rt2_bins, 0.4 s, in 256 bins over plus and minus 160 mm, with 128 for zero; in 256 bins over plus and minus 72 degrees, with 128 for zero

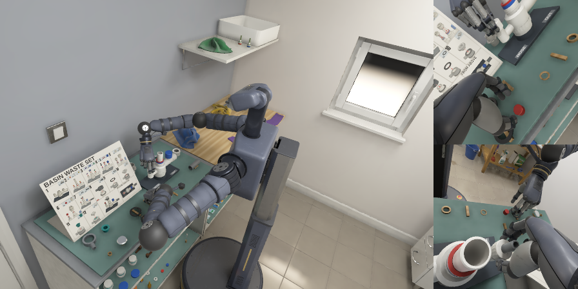R 536 27 134, 0 -1 -100, -67 74 -1, 31, tips 13 24 124, 24 71 125, 6 70 125, -10 40 63, -21 39 57. L 398 189 73, 0 0 -100, -87 50 0, 39, tips 15 -20 124, 24 -74 125, 6 -74 126, -10 -40 66, -21 -39 59. Base. Camera -96 983 1131, 23 -79 -57, -92 -37 14

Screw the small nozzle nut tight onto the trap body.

0 128 128 128 128 129 57 211 129 128 128 128 127 128 128 128 128 128 128 124 128 128 126 128 128 128 128 128 128 151 128 128 128 128 128 128 128 128 128 128 128 128 128 128 128 128 128 128
